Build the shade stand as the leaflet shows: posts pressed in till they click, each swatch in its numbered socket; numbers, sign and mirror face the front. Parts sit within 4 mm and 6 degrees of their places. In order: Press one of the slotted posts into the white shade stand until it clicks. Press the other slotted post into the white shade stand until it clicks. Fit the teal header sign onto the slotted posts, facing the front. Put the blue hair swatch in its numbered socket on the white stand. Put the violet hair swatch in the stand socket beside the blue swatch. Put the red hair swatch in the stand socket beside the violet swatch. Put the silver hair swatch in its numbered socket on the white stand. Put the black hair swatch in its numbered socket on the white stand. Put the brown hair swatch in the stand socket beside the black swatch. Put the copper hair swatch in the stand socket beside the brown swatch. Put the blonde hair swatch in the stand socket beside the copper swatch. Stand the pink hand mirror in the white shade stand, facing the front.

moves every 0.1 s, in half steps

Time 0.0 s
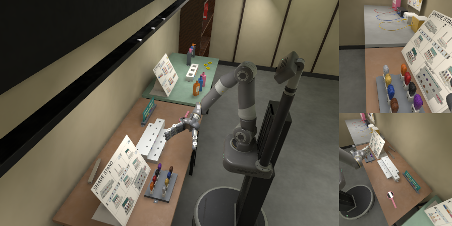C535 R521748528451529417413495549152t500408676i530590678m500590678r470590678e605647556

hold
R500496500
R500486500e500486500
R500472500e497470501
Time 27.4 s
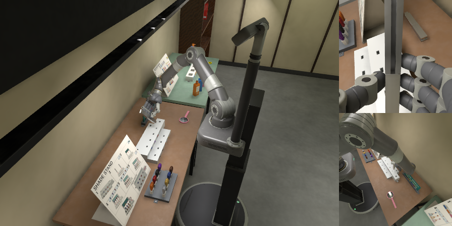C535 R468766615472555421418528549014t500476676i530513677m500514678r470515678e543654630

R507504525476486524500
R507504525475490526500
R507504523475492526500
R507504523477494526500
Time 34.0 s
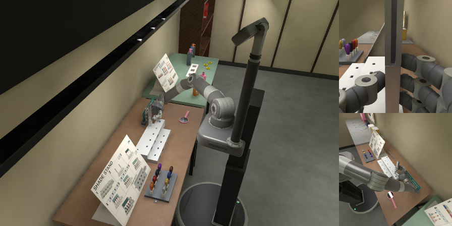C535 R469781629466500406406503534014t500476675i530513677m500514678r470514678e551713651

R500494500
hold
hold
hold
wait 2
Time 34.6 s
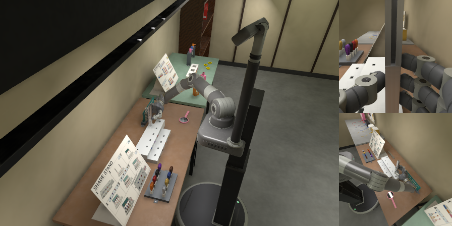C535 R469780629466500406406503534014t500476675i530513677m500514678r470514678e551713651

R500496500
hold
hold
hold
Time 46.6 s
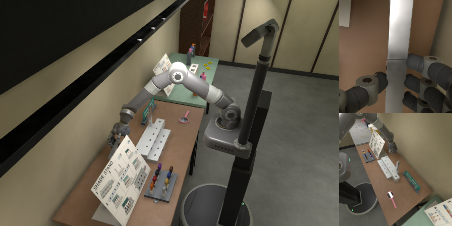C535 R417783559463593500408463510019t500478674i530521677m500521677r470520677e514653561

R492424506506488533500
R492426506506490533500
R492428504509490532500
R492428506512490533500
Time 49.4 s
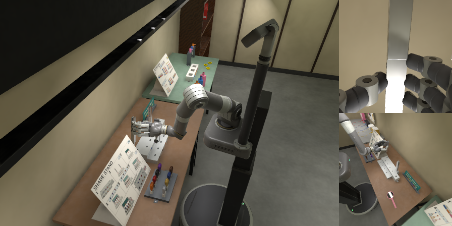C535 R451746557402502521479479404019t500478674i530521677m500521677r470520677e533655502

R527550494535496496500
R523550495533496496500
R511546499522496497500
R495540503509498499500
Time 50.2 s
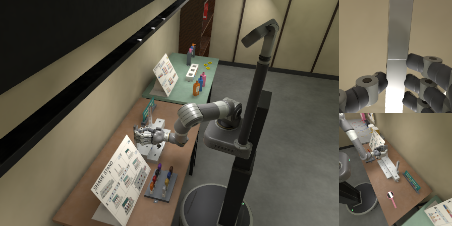C535 R454759557402500518482500402019t500478674i530521677m500521677r470520677e528675493

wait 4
R499498502
hold
hold
hold
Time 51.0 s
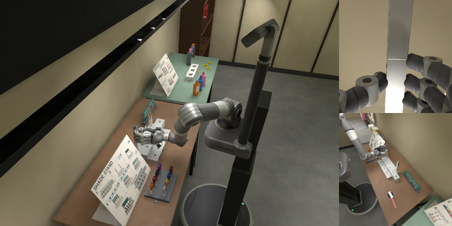C535 R454759557402501518482500402019t500478674i530521677m500521677r470520677e528675493

R501508498502498501500
R503518499502496501500
R502522501
R499524502
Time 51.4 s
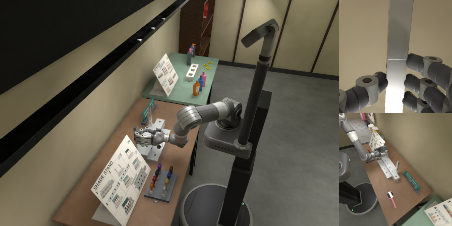C535 R454762557401500516484500401019t500478674i530521677m500521677r470520677e526680492

R500526500
R501526498
R502526501
R502522501t500534483i500479491r500478491
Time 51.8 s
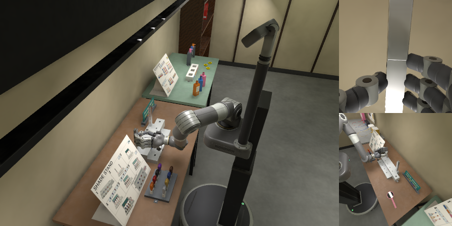C535 R454767557401499516484501401019t500478674i530521677m500521677r470520677e525685491

R501524498t500535481i500480492m500480492r500480492
hold
hold
hold
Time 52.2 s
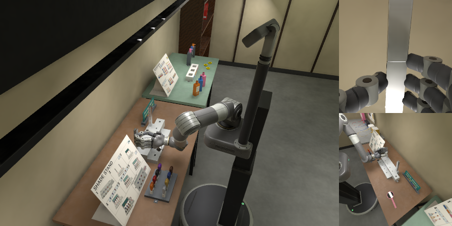C535 R454768557401499516484500401019t500478674i530521677m500521677r470521677e525687491

R500504500
R500492500
R500492500
hold
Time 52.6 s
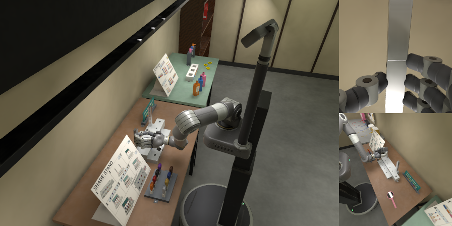C535 R454767557401500516484500401019t500478674i530521677m500521677r470521677e525685491

hold
Rt500519492i500490497m500490497r500489497
Rt500501500i500499500m500499500r500499500
Rt500499500i500501500m500501500r500501500
Rt500498500i500503500m500503500r500503500
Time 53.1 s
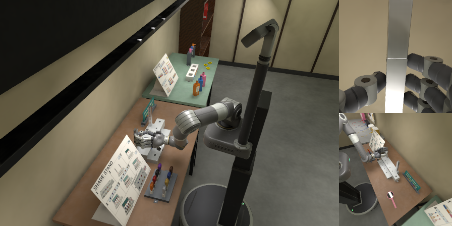C535 R454766557401500516484500401023t500476674i530523678m500523678r470522678e525684491

Rt500498500m500503500r500503500
Ri500502500
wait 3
Ri500501500m500501500r500502500
R507500498t500498501i500502500m500502500
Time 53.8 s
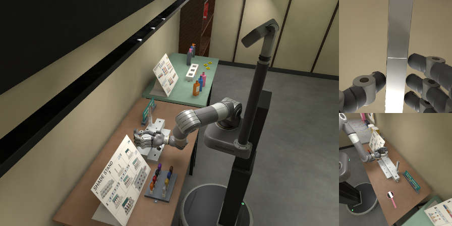C535 R454767557401500516484500401027t500474674i530525678m500525678r470525678e525684491

R516500497t500497501i500502500m500502500r500502500
R528500497t500496501i500502500m500502500r500502500
R539500496
R540500494
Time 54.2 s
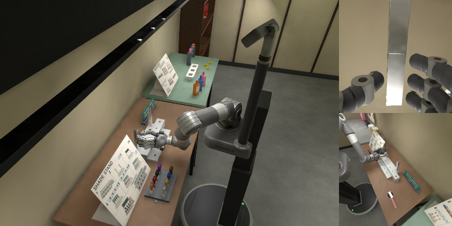C535 R458767556401500516484500401032t500472675i530527678m500527678r470527678e528685489

R531500495
R518500497
hold
hold
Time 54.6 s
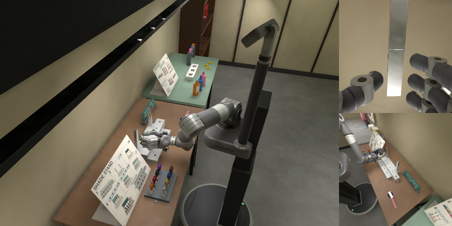C535 R464767555401500516484500401034t500471675i530528678m500528678r470528678e530686486

hold
B496500500
B485500500
B470500500
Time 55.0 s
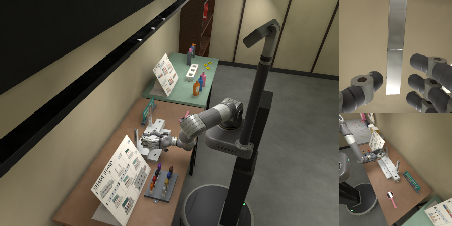C535 R467767554401500516484500401034t500471675i530528678m500528678r470528678e532686485

R507496498 B457500500
B449500500
B446500500
B449500500
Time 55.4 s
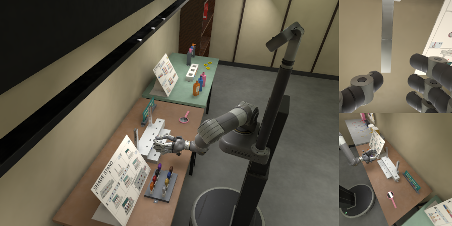C535 R489766544401500516484500401034t500471675i530528678m500528678r470528678e552686477

B457500500
B470500500
B485500500
hold
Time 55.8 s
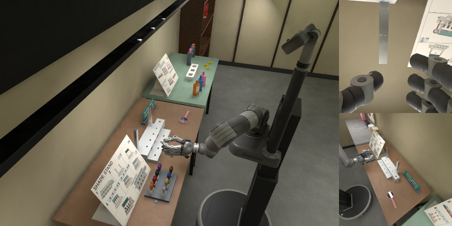C535 R499766540401500516484500401034t500471675i530528678m500528678r470528678e565686471

hold
hold
hold
hold
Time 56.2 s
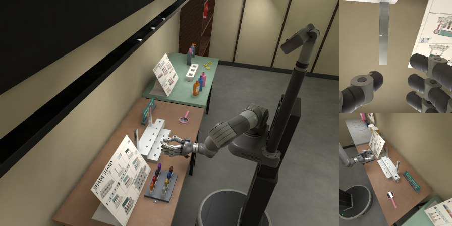C535 R499766540401500516484500401034t500471675i530528678m500528678r470528678e564686471

hold
Rt500498501i500502501m500502501r500502501
Rt500487505i500519504m500513504r500519504
Rt500465507i500548504m500534506r500548504
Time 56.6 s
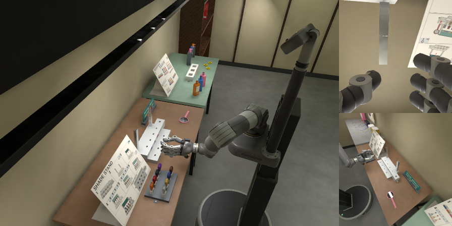C535 R499766540401500516484500401049t500464679i530539681m500536681r470540681e564686471

Rt500452503i500575489m500550501r500575489
Rt500451496i500566481m500547496r500566481
Ri500541482m500530494r500540482
Rt500481494i500519489r500519488
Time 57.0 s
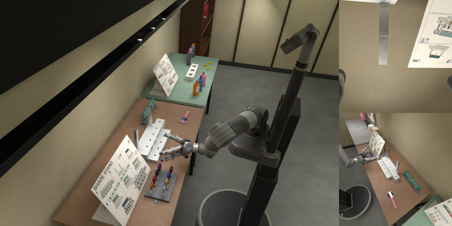C535 R499766540401500516484500401151t500413678i530614665m500588679r470613666e564686471

Ri500512491r500512491
Ri500509493r500510492
R499498502498500499500t500504499m500495500
R497492503494502500500t500511500m500488500
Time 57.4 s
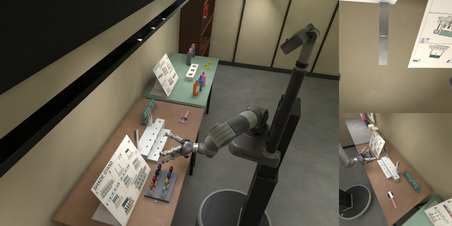C535 R499766540401501516484499401151t500412676i530625657m500586679r470624657e564686471

R494482506487506502500t500511500m500489500
R489472509479510502500t500510499m500490499
R484464510472512502500t500508499m500490499
R483460513470512503500t500507500m500489500
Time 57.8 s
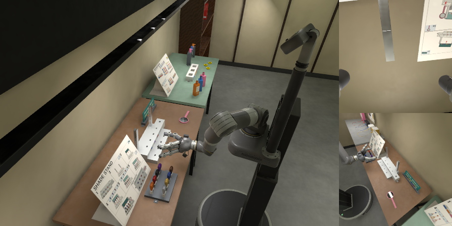C535 R496760542403502524476482405123t500424676i530625657m500571678r470625657e565674476

R482458515468512502500t500506500m500488500
R480458517466514502500t500507500m500488500
R481456519467514504500t500507500m500488500
R481456521467512504500t500508500m500488500
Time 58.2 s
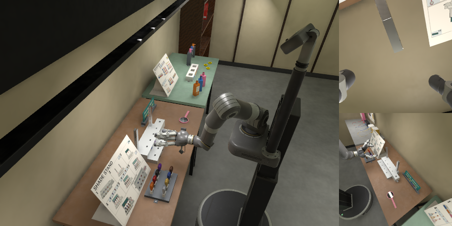C535 R492750546406507532468457415101t500431676i530625657m500556678r470625657e567656486

R478456524467510504500t500508500m500488500
R476454528467510504500t500509500m500488500
R477452533465510504500t500509499m500488500
R476450536465510504500t500510499m500488500
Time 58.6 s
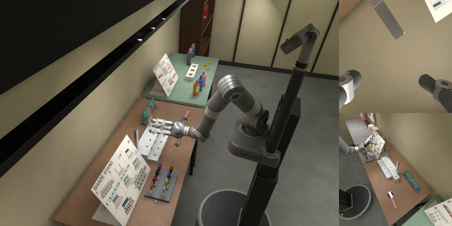C535 R486740553408513537463436432077t500441676i530625657m500542678r470625657e573640500

R471448543467510504500t500510500m500488500
R467446550467510504500t500510500m500488500
R467446559467510504500t500512500m500495500
R465446569468510502500t500512500m500495500
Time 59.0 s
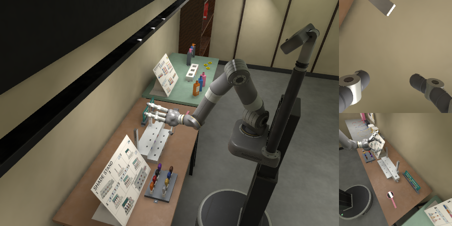C535 R479728565411520541461420454054t500453676i530625657m500530678r470625657e580628515

R462446578470510503500t500512500
R460450586473508500500t500512500
R461456588478506497500t500512500
R464462591482506496500t500506499i500498501m500489497r500498502
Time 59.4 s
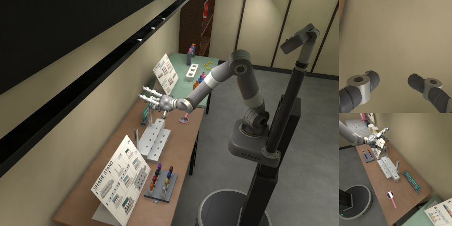C535 R470718585414528542458413472037t500467676i530625657m500527678r470625657e586622528

R466470592485506493500t500501500i500499500m500499500r500500501
R468476595486506491500t500503500i500501499m500502500
R466484598489506490500m500505501
R470492600492504487500
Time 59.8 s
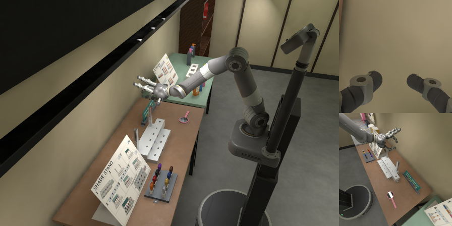C535 R463714606418538543451415483033t500470676i530625656m500527678r470623658e584622537

R473500598493504483500t500501500r500501499
R474508601493504481500
R475514599495504482500r500502498
R480524594495506482500
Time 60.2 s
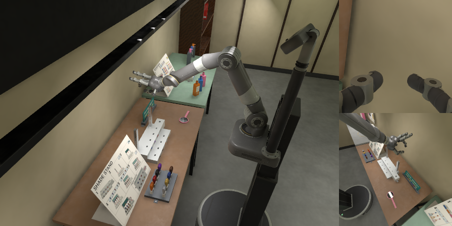C535 R457716629426551544439422488033t500470676i530625656m500527678r470623659e578626551

R485530587496506480500
R487538586495504477500
R488546589495504475500
R493556588495506475500
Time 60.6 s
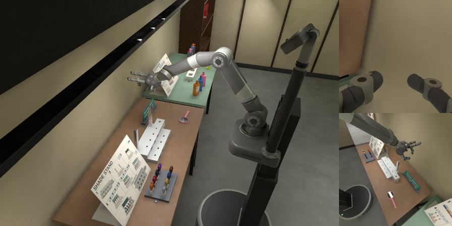C535 R455725649439565545425434494033t500470676i530625656m500527678r470623659e573634569

R495566576495506475500
R499572569496508473500
R505580564497508472500
R508586555497508472500
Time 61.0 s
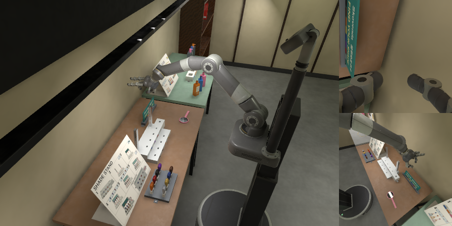C535 R456743664457578545412452501033t500470676i530625656m500527678r470623659e563649582

R511590545496510473500
R514592536496510473500
R517596531496512473500
R520596523498512474500
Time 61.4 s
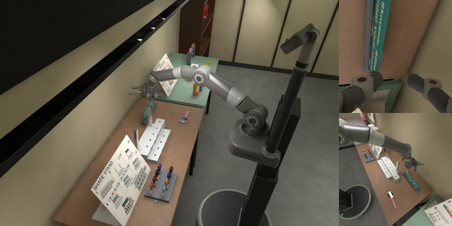C535 R460764672479587545405471510033t500470676i530625656m500527678r470623659e553669588

R520594517499512477500
R510580516499508483500
R502568521501504492500
R500558527
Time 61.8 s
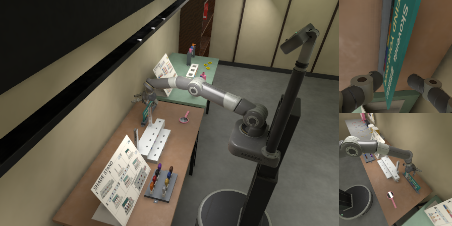C535 R462782677491589545403482515033t500470676i530625656m500527678r470623659e547691591

R498550525500500500500
R496540520
R495532517
R497516510
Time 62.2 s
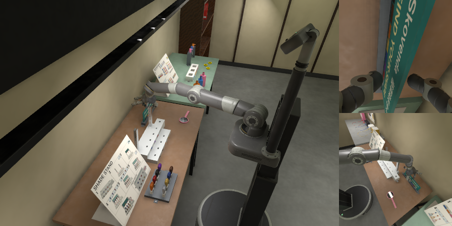C535 R461790681491589545403482516033t500470676i530625656m500527678r470623659e547707595

hold
hold
hold
hold
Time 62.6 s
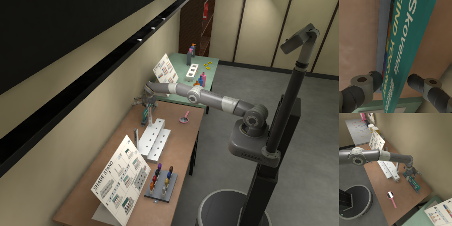C535 R461790681491589545403482515033t500470676i530625656m500527678r470623659e547708595

hold
Rt500505500m500496500r500502498
R500500500
Rm500496500
Rt500505500m500496500
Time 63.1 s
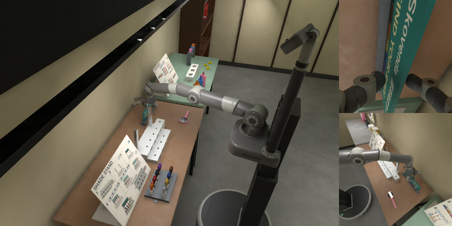C535 R461790681491589545403482515026t500474676i530625656m500523678r470622659e547708595

Rt500505500m500496500
Rm500496500
Rt500505500m500496500
Rt500504500m500496500
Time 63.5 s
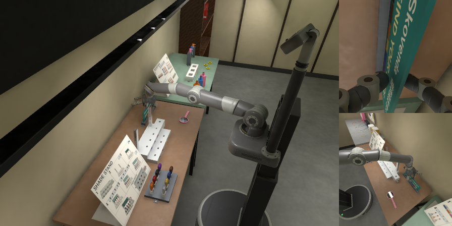C535 R461790681491589545403482515016t500479676i530625656m500519678r470622660e547708595

Rt500504500m500496500
Rt500504500m500496500
Rt500504500m500496500
Rt500504500m500496500
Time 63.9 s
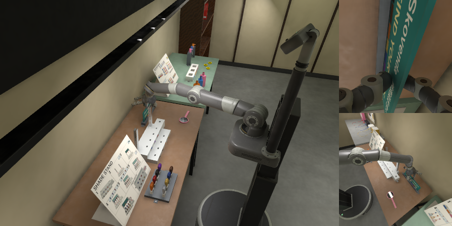C535 R461790681491589545403482515008t500484676i530625656m500515678r470622660e547708595

Rt500504500m500496500
Rt500504500m500496500
Rt500504498i500499501m500494497r500502498
Rt500512494i500493506m500481490r500499501
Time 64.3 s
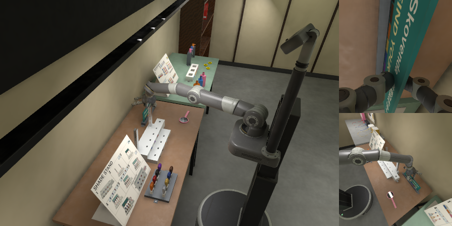C535 R461790681491589545403482515001t500487676i530624657m500511678r470621660e547708595

Rt500519490m500469483r500496504
Rt500521489i500492506m500468482r500493506
R500490500t500521489i500492506m500468482r500492506
R497474501i500492506r500492506
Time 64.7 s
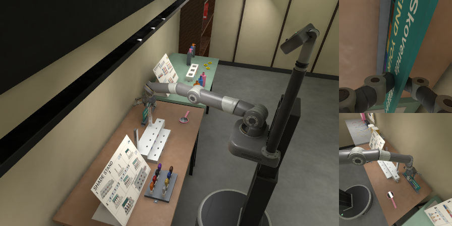C535 R461789681491589545403482515000t500488675i530614665m500510677r470614666e547707595

R496452499i500492505r500493505
R497436495i500492505r500494504
R500420487i500492505
R501408477503502499500i500492505
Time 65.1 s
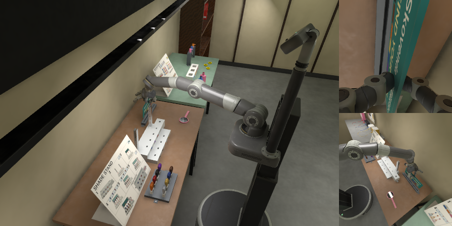C535 R461773679490589545403482515000t500488675i530604672m500510677r470607671e547696593

R500400466i500492504r500497501
R501402456
R502408448i500495502r500496502
R503414438501500498500i500496502r500494503
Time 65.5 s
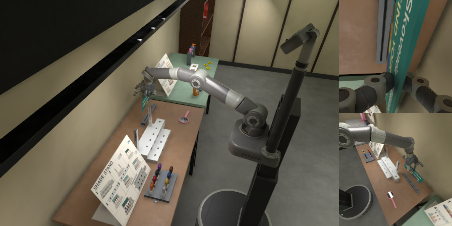C535 R461752669491588546403482515000t500488675i530597675m500510677r470603673e548675585

R502422429
R500428420501502498500r500495502
R502436416r500496502e516436449
R502444410501502498500e518440449
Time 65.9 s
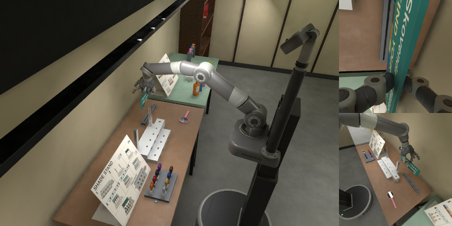C535 R461737651491588547403482516000t500488675i530594676m500510677r470597676e552658574

R501450406503502499500
R500456403
R500464401
R503468400
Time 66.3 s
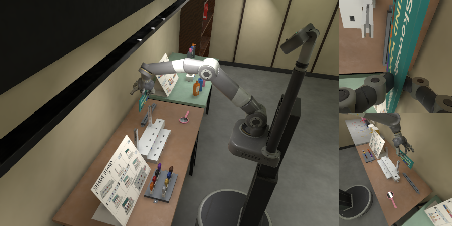C535 R461728629491587548403481516000t500488675i530594676m500510677r470596676e556647561

R503472398501502498500
R502478396
R500484395
R499486397501500498500
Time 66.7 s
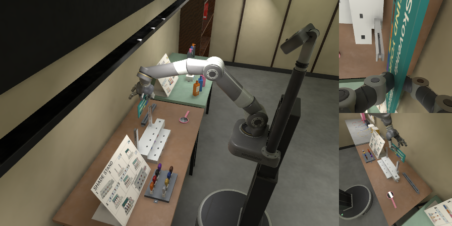C535 R462723606492587549403482517000t500488675i530594676m500510677r470596676e560640549

R500492401503500499500
R498502409503502499500
R493514437
R487524475
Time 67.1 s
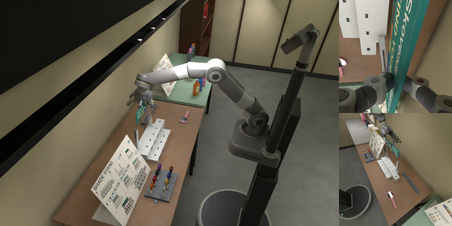C535 R461724589493586551403482517000t500488675i530594676m500510677r470596676e560639540

R489524501
R494514504
hold
hold
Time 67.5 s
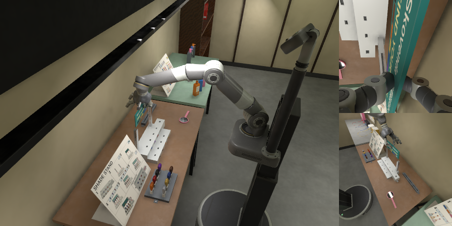C535 R459727590493586550403482517000t500488675i530594676m500510677r470596676e558641540

hold
R501504503499500497500
R501512503497502495500
R499518502
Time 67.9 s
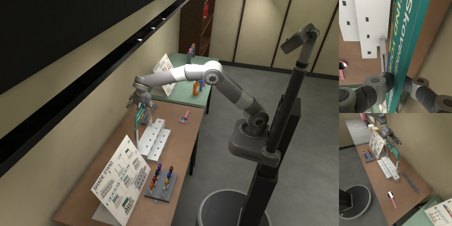C535 R459729590495587549403484518000t500488675i530594676m500510677r470596676e557642541

R500520500
R503518499
R503516499
R499510497
